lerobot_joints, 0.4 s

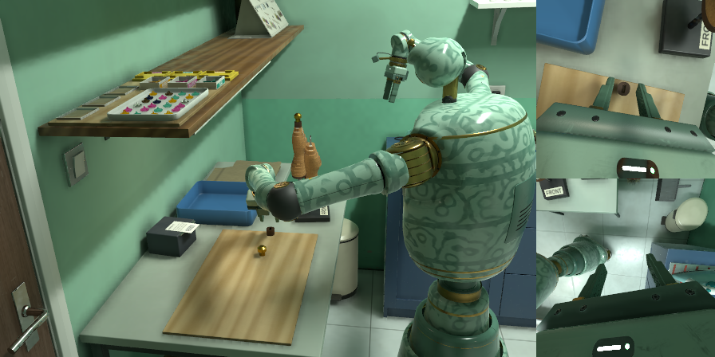R joints 120 70 -88 84 -120 129 -71, 481 -434 322, 11 23 -97, 70 -71 -9, 70. L joints 80 54 -85 96 -107 63 -41, 547 220 67, 24 -43 -87, -87 -48 0, 39. Torso joints 317. Base. Camera -478 1397 843, 61 -70 -38, -77 -64 -5
{"right_j1.pos": 119.6, "right_j2.pos": 69.7, "right_j3.pos": -87.8, "right_j4.pos": 83.9, "right_j5.pos": -119.7, "right_j6.pos": 129.1, "right_j7.pos": -71.3, "right_grip.pos": 63, "left_j1.pos": 80.1, "left_j2.pos": 54.1, "left_j3.pos": -85.0, "left_j4.pos": 95.8, "left_j5.pos": -107.2, "left_j6.pos": 63.4, "left_j7.pos": -40.6, "left_grip.pos": 36, "t1.pos": 317.2, "forward.pos": 0.0, "left.pos": 0.0, "turn_left.pos": 0.0}

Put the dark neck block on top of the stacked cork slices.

{"right_j1.pos": 119.6, "right_j2.pos": 69.7, "right_j3.pos": -87.9, "right_j4.pos": 83.9, "right_j5.pos": -119.7, "right_j6.pos": 129.1, "right_j7.pos": -71.3, "right_grip.pos": 63, "left_j1.pos": 77.8, "left_j2.pos": 53.4, "left_j3.pos": -85.1, "left_j4.pos": 94.1, "left_j5.pos": -106.9, "left_j6.pos": 60.9, "left_j7.pos": -41.4, "left_grip.pos": 36, "t1.pos": 317.3, "forward.pos": 0.0, "left.pos": -0.1, "turn_left.pos": 0.0}
